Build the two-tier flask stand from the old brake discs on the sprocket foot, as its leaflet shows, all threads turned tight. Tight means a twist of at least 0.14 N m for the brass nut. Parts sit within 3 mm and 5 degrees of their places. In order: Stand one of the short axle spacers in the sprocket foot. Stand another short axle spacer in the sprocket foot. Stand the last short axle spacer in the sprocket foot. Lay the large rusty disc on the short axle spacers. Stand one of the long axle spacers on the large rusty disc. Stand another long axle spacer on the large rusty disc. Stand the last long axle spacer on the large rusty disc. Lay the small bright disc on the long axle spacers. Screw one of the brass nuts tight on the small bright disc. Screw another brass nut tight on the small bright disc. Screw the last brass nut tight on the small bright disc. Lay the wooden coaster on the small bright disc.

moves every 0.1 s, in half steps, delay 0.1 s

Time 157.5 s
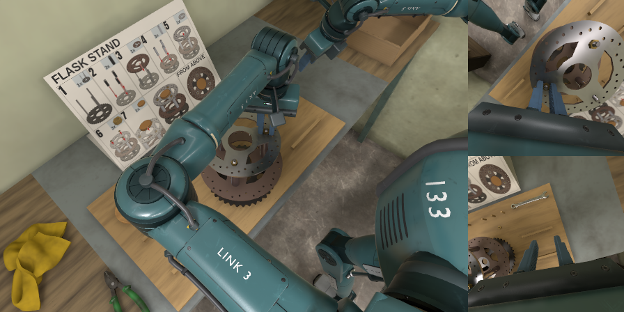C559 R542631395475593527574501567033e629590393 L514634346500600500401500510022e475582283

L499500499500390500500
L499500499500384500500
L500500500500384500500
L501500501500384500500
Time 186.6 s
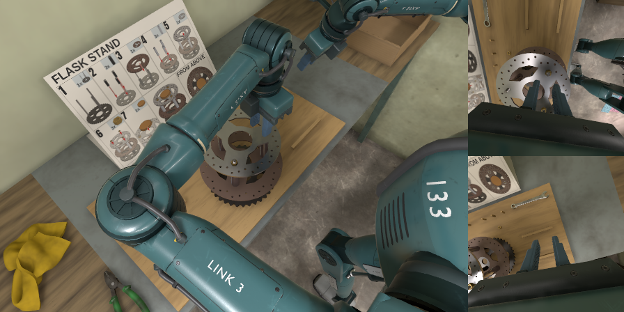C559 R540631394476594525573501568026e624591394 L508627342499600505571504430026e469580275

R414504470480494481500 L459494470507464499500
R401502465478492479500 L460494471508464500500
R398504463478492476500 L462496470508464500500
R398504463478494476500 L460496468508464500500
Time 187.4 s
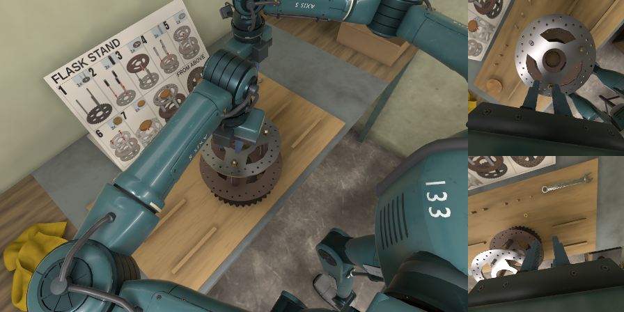C559 R501633380506600494567500574026e569589382 L492625329495599515597509476026e460581254

R427540477491496490500 L464500473506468500500
R436566483 L462502470508464500500
R459592491500500500500 L460502468508464500500
R485606498 L462502467508464500500
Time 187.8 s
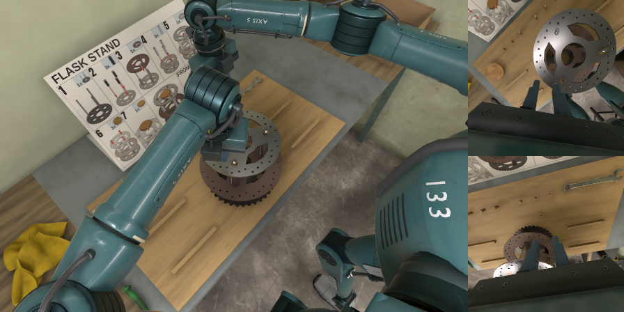C559 R487643375513598488565500576026e552591367 L484625323490598519600510501026e458582244

R500610503 L460502468508464500500
R504604502 L460502468508462500500
R504584496 L459502467508464500500
R506560495 L459504467507464499500
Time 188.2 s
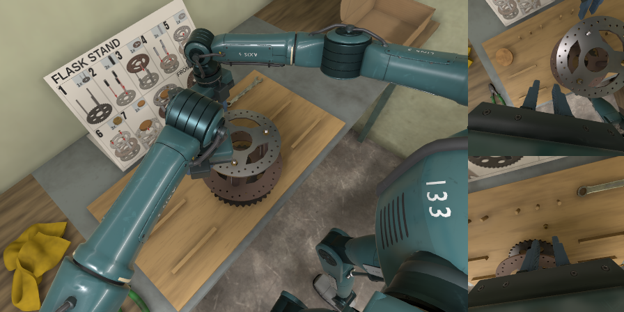C559 R487665375513598488565500576026e551600363 L476625316485596522596509528026e457583234

R504530499 L459504467507464499500
R503510500 L459504467508462500500
R500500500 L459504467507462502500
L461504466507464502500
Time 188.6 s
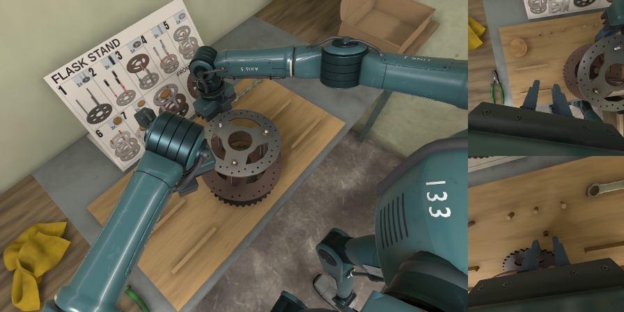C559 R487670374513598488565500576026e552602363 L468626309479595523585506553026e457584224

L459506467508464500500
L459510467508464500500
L456514464507466499500
L455516460506470500500
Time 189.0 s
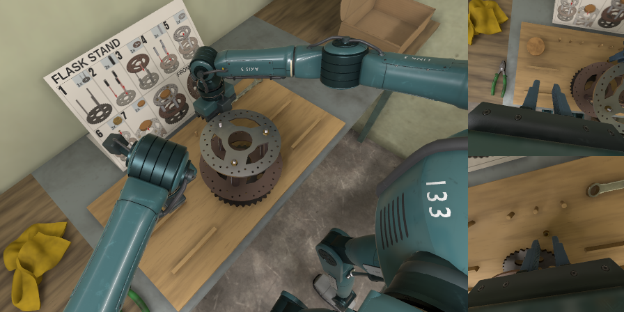C559 R487670374513598488565500576026e552602363 L459628302473594523568502573026e459585216

L457514461504482502500
L466514469
L478508482
L492504494500500500500
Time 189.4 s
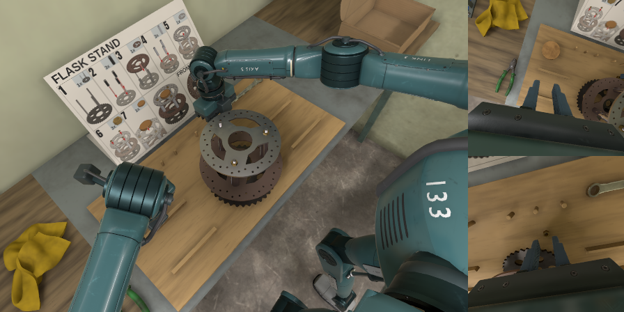C559 R487670374513599488565500576026e552602363 L451631295470593522560500580026e461586208

hold
hold
R500508500500506500500
R501516501500512500500
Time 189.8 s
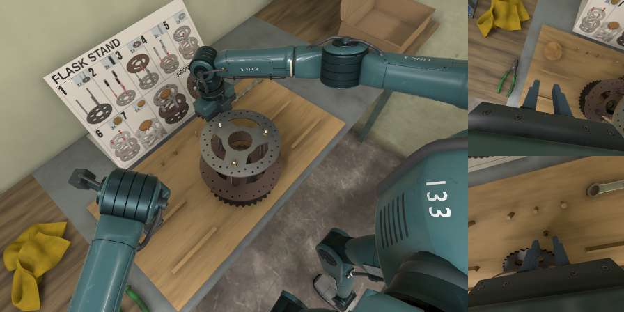C559 R487671374513599488566500575026e552602363 L451631294470593522560500580026e461586208

R501522501500514500500
R501522501500514500500
R501524499
R502522496
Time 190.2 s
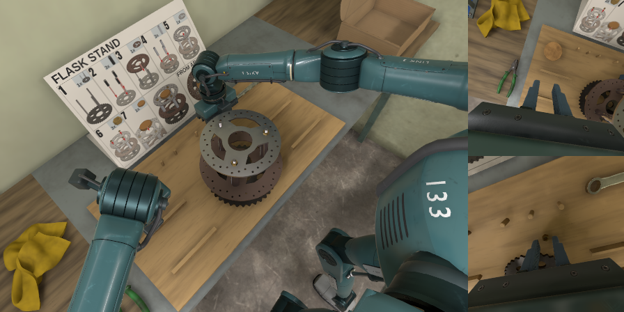C559 R488675375512598487573500569026e552604362 L451631294470593522560500580026e461586208

R500514497
R500504500500500500500
hold
hold
R500500500500500500475
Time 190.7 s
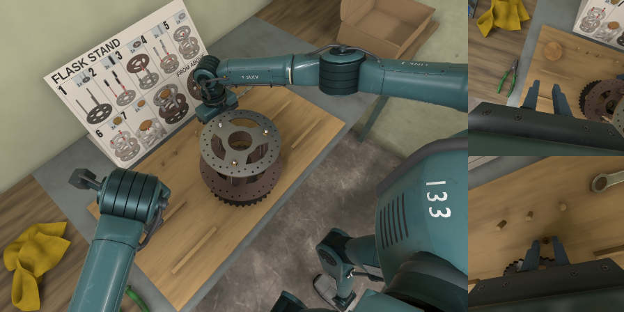C559 R488677374512598487573500569026e551605361 L451631294470593522560500580026e461586208

hold
hold
hold
hold
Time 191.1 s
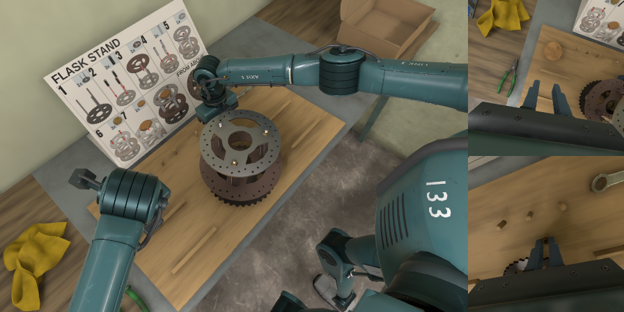C559 R488677374512598487573500569012e551605361 L451631294470593522560500580026e461586208

hold
R500496500
R497474503
R494448505
R491424508
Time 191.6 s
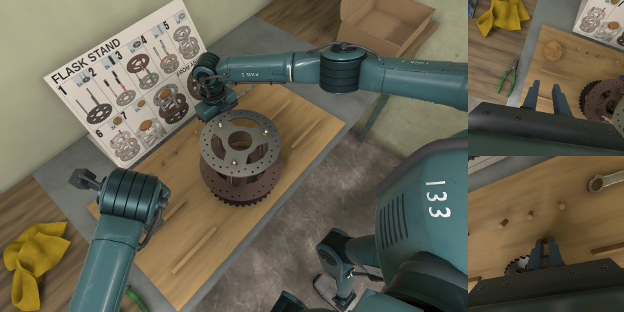C559 R487672375512598487573500569012e552603363 L451631294470593522560500580026e461586208

R491410511
R492398510
R497396503
R500398497500496500500
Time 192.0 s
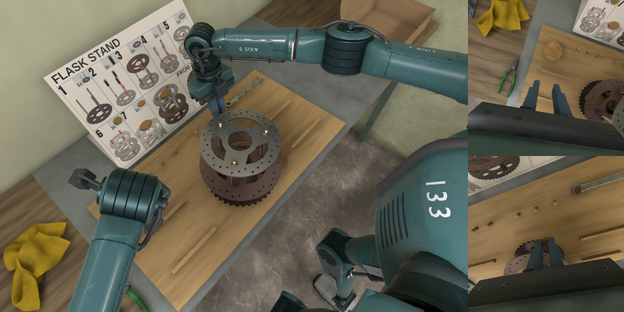C559 R485652376512599487573500569012e552594367 L451631294470593522560500580026e461586208

R503404492500492500500
R505428479499480499500
R506454471499470499500
R505474463500464500500
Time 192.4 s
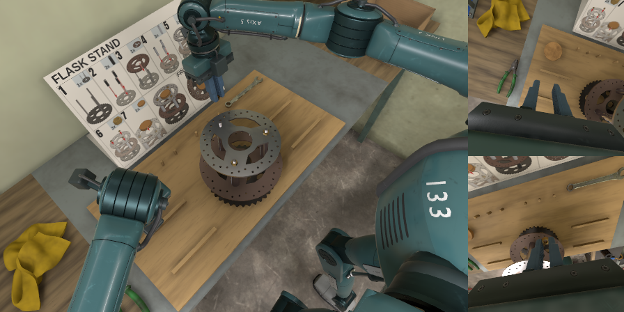C559 R486636373513598489563500578012e553587369 L451631294470593522560500580026e461586208

R505482463500464500500
R506484465500464500500
R506484465500464500500
R506482465500464500500
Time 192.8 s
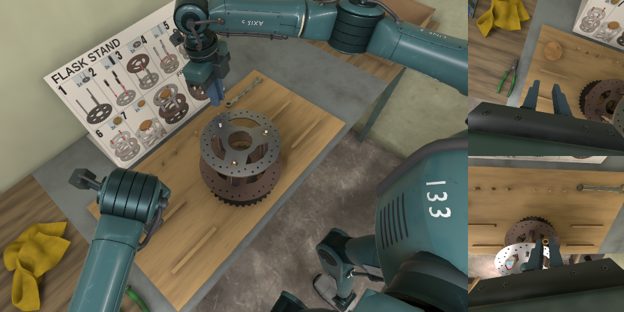C559 R487632365516599493541500591012e554586370 L451631294470593522560500580026e461586208

R505482463497466500500e500482500
R506486459497466500500e499474501
R506492456500468500500e501476501
R505502455500478500500
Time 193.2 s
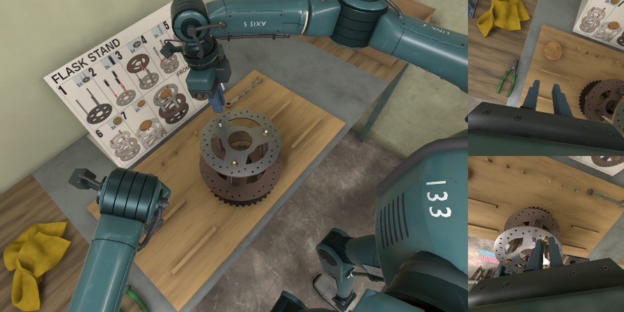C559 R489629357517598496517501599012e554581370 L451631294470593522560500580026e461586208

R505508461500488500500
R503510476
R500504492500498500500
hold
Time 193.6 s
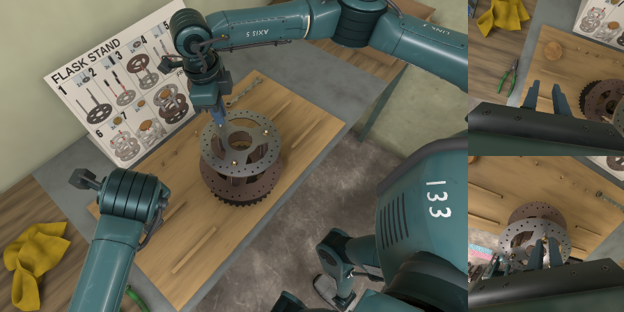C559 R489631351517598497511501599012e553582369 L451631294470593522560500580026e461586208

hold
R500502500
R500506503
R500510503
R499512501
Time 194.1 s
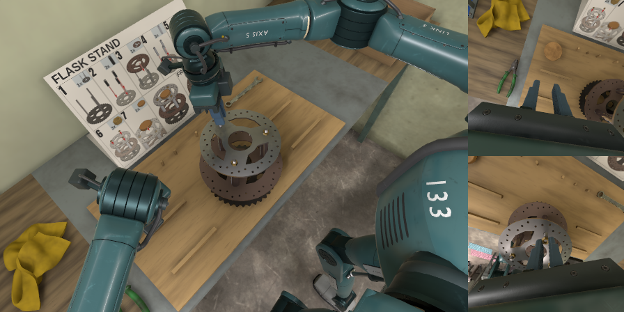C559 R489631352517598497511501599012e553582369 L451631294470593522560500580026e461586208

R500512500501500501500
R500512500
R500512500
R500512500
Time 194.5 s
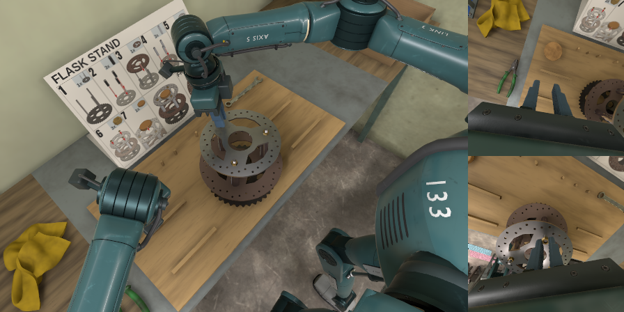C559 R489634352516599498511500599012e553584369 L451631294470593522560500580026e461586208

R500508500
R500500500
hold
hold
hold
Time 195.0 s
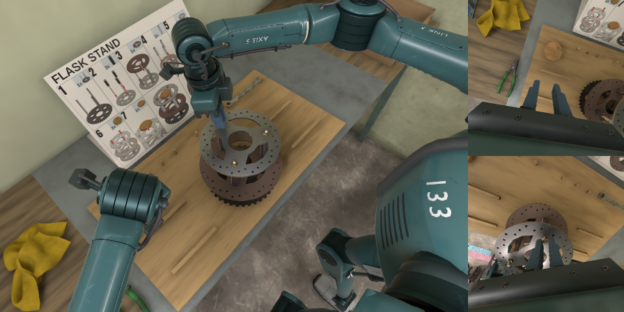C559 R489635352516599498511500599012e553584369 L451631294470593522560500580026e461586208

hold
hold
R501500499500500500510
R501500499500500500509
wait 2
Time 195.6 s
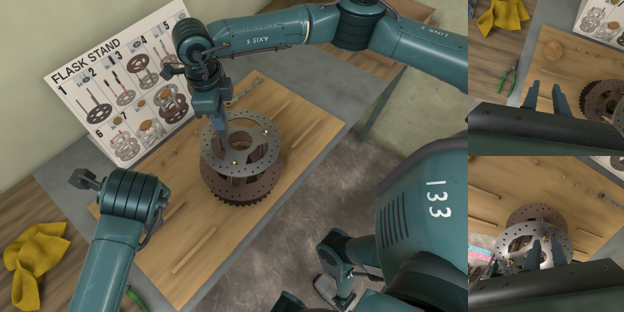C559 R489635352516599498511500599021e554584370 L451631294470593522560500580026e461586208

R499500501500498500500
R499500501500494506500
R497500500501490513500
R496498501502486520500
R496500501500484521500
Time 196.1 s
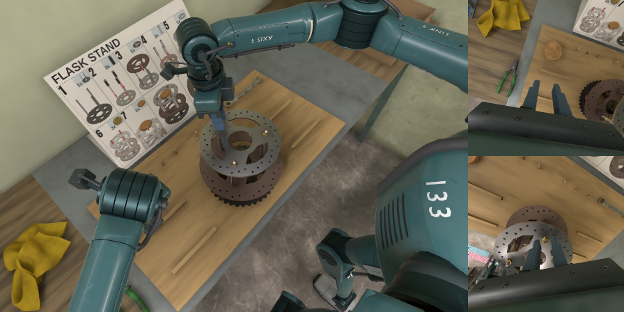C559 R489635352509600499504500600021e556584372 L451631294470593522560500580026e461586208

R496502501501486516500
R499504501501492510500
R500502500500496506500
R500502500
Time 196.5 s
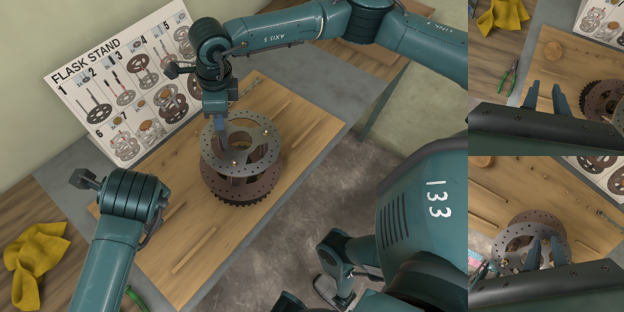C559 R488635352500600500497500600021e560585376 L451631294470593522560500580026e461586208

hold
hold
R500500500500544500479
R500500500500586500500
R500500500499606499500
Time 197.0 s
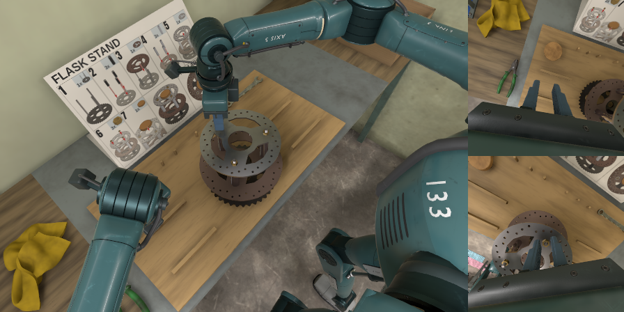C559 R488635352500600500517500598013e560585376 L451631294470593522560500580026e461586208

R500502500499606499500
R500502500500608500500
R500502500500608500500
R500502500500608500500
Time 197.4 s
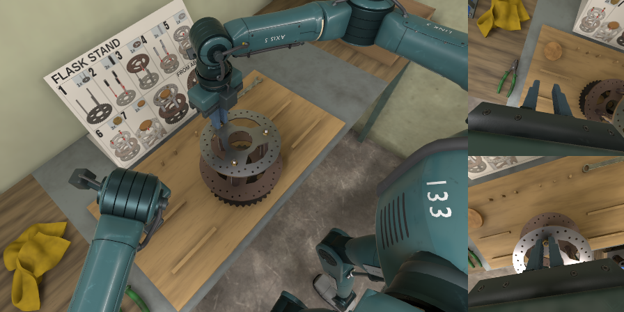C559 R488635352500600500581500559012e560586375 L451631294470593522560500580026e461586208

R500502500500606500500
R499502499500606500500
R499502499500608500500
R499502499499608501500
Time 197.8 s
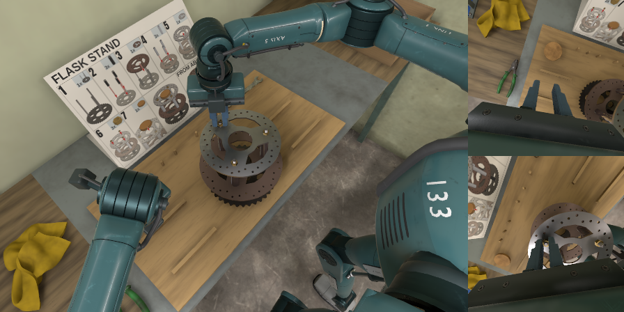C559 R489635352500600500599500486012e559587375 L451631294470593522560500580026e461586208

R499502499499600501500
R497502500499564501500
R497500500500526500500
hold
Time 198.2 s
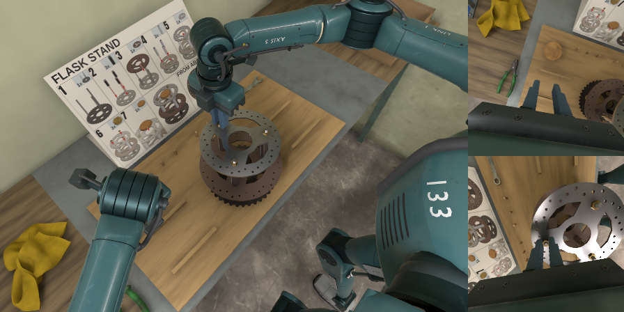C559 R489635352500600500575500434012e559588375 L451631294470593522560500580026e461586208

hold
R500500500500500500500
hold
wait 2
R497500500499452501510
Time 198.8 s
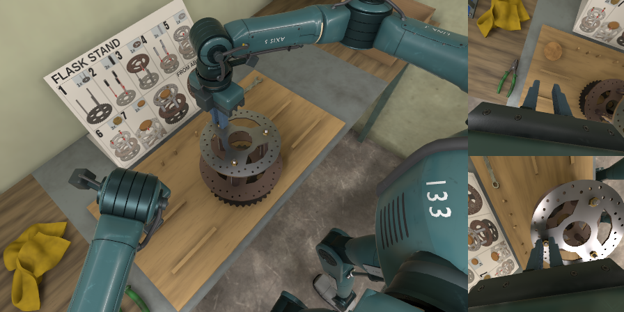C559 R489635352501600500574500433012e559588375 L451631294470593522560500580026e461586208

R497502500499406501509
R499500501501384501500
R500500500501384501500
R500500500500384500500
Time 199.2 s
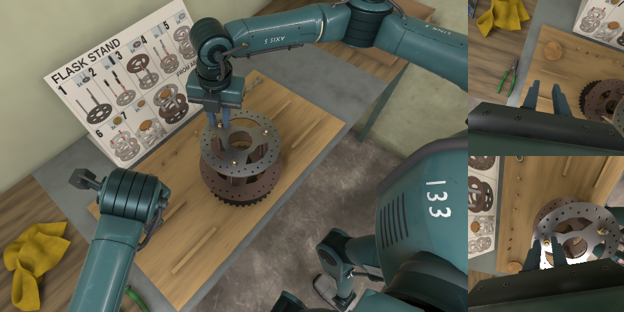C559 R488635352500600500600500501021e560587375 L451631294470593522560500580026e461586208

R500500500501384499500
R500500500503384500500
R500500500500386500500
R500500500500386500500
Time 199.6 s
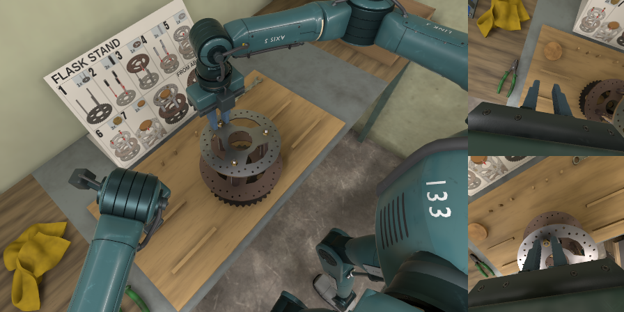C559 R488635352500600500567500574021e560585375 L451631294470593522560500580026e461586208

R500500500500384500500
R500500500500384500500
R500500500500384500500
R500500500500384500500
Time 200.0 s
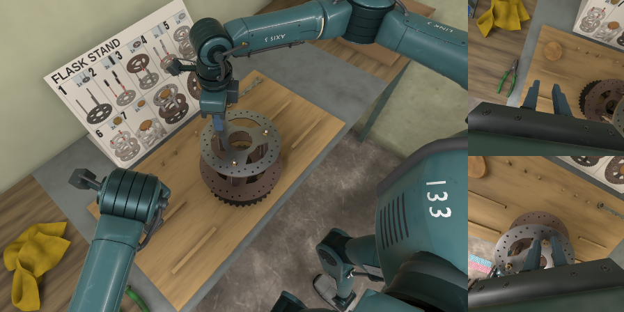C559 R488635352500600500490500599021e560585375 L451631294470593522560500580026e461586208

R500500500500384500500
R500500500501386501500
R500500500501386501500
R500500500500384500500
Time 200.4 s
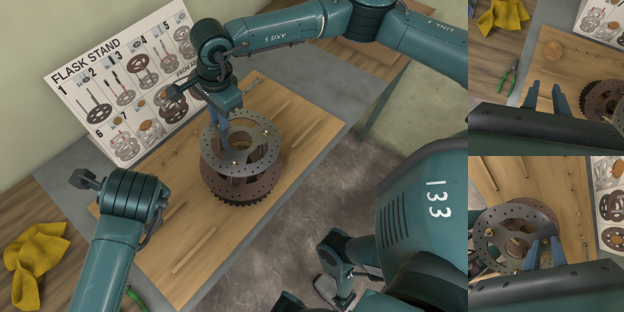C559 R488635352500600500420500560021e560584376 L451631294470593522560500580026e461586208

R500500500501384499500
R500500500501384499500
R500500500500384500500
R500500500500386500500
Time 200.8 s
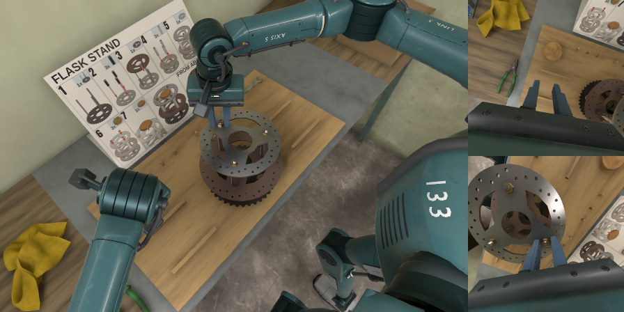C559 R488635352500600500402500480021e560583376 L451631294470593522560500580026e461586208

R500500500500386500500
R500500500500384500500
R500500500500384500500
R500500500501384499500
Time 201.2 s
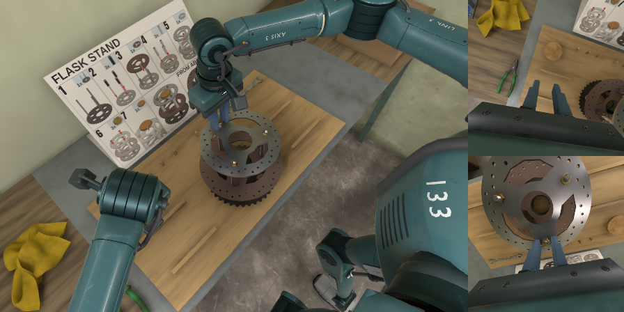C559 R488635352500600499448499414021e560583376 L451631294470593522560500580026e461586208

R500500500501392499500
R500500500500432500500
R500500500500474500500
hold
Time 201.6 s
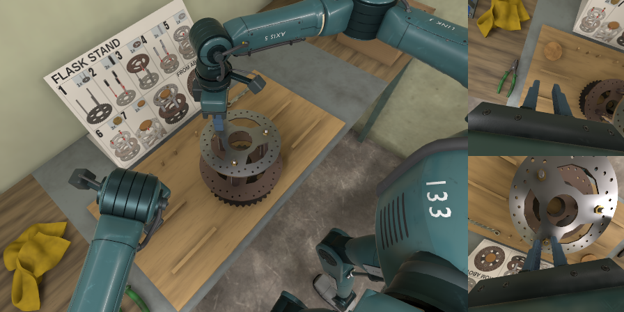C559 R488635352500600500497500400021e560582376 L451631294470593522560500580026e461586208

hold
R500500500500546500479
R500500500499592501500
R500500500499614501500
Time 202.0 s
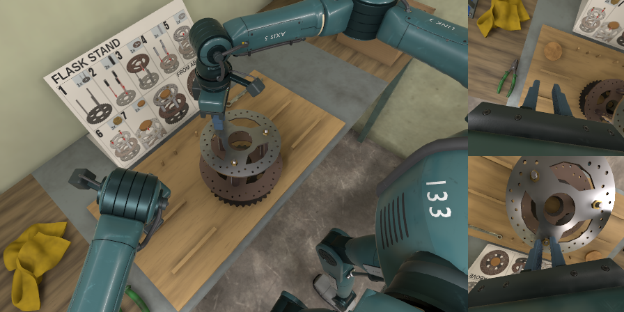C559 R488635352500600500466500406013e560582376 L451631294470593522560500580026e461586208

R500500500500616500500
R500500500500616500500
R500500500500616500500
R500500500499616501500
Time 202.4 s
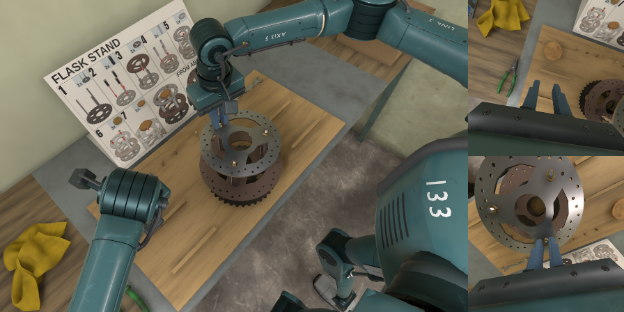C559 R488635352500600500408500462012e560583376 L451631294470593522560500580026e461586208

R500500500499614501500
R499500499499614501500
R497500500500616500500
R497500500500616500500
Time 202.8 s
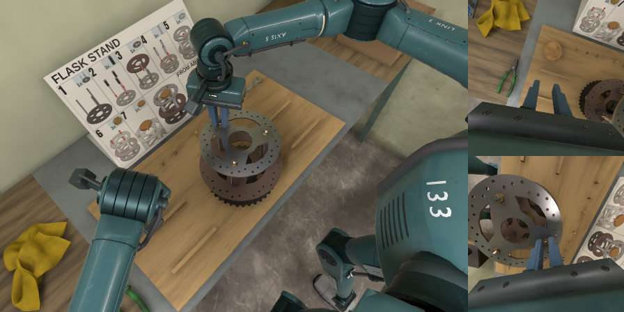C559 R489635352500600500409500542012e560583376 L451631294470593522560500580026e461586208

R497500500499616501500
R497500500499616501500
R497500500499616501500
R497500500500616503500
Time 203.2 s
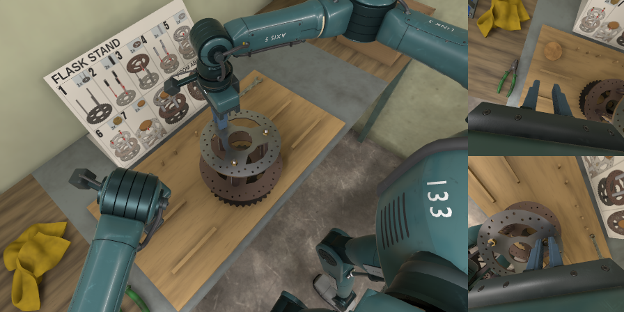C559 R489635352500600500470500596012e560584376 L451631294470593522560500580026e461586208

R497500500500614503500e500512500
R497500500499614501500
R496500501499616501500
R497500503500616500500
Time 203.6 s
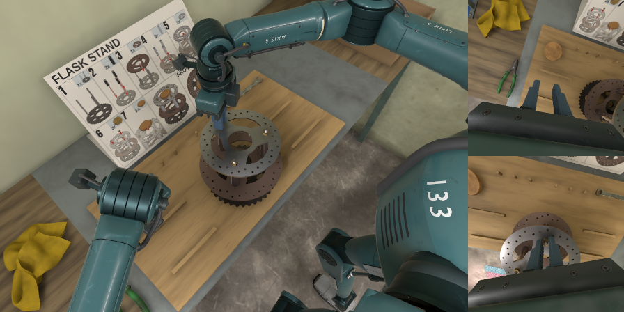C559 R489636352500600500550500586012e560586375 L451631294470593522560500580026e461586208

R497500503500616500500
R497500503499616501500
R497500503500616503500
R497500503501616501500
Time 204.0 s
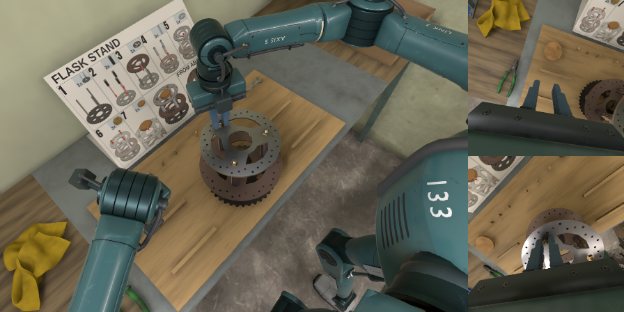C559 R488636352500600500598500521012e560587375 L451631294470593522560500580026e461586208

R497500503500616500500
R497500503500616500500
R500500503500608500500
R500500503501570501500
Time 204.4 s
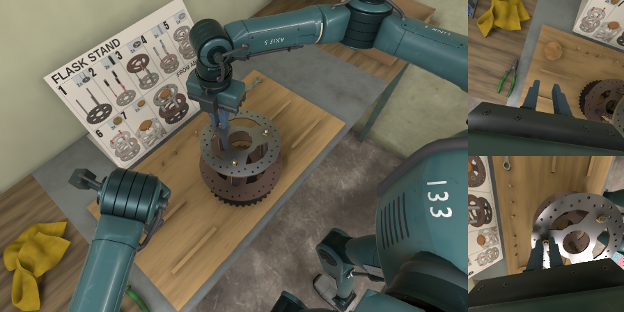C559 R488636352500600500582500443012e559588375 L451631294470593522560500580026e461586208

hold
R500500503500504500500
hold
hold
R500500503501454501510
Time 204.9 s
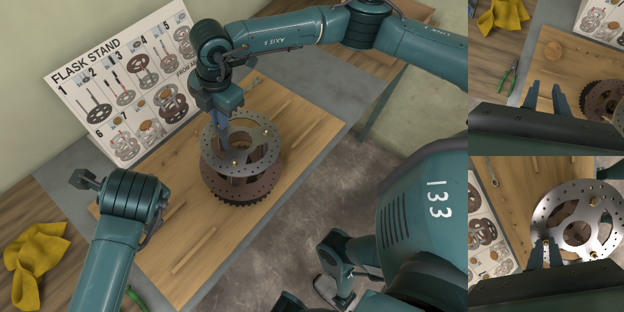C559 R488636352500600500575500434012e559588375 L451631294470593522560500580026e461586208

R500500503501408501509
R499500501500386500500
R499500499500384500500
R500500497500384500500
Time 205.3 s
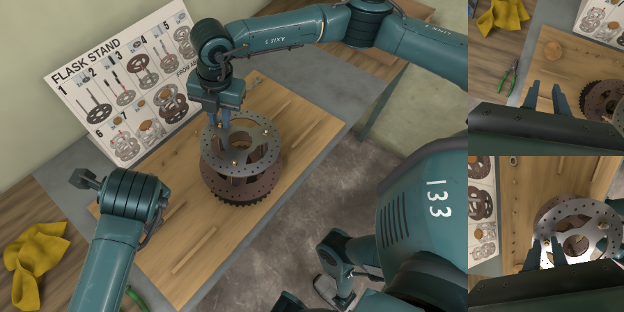C559 R488636352500600500599500490021e560587375 L451631294470593522560500580026e461586208

R500500500503384500500
R501500501503384500500
R500500500500384500500
R500500500500384500500
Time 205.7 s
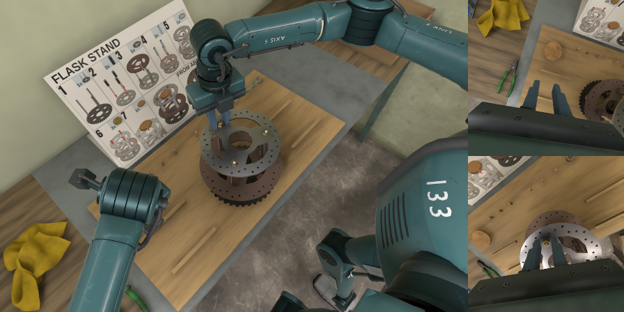C559 R488636352500600500574500567021e560586375 L451631294470593522560500580026e461586208

R500500500500384500500
R500500500500384500500
R500500500500386500500
R500500500503386500500
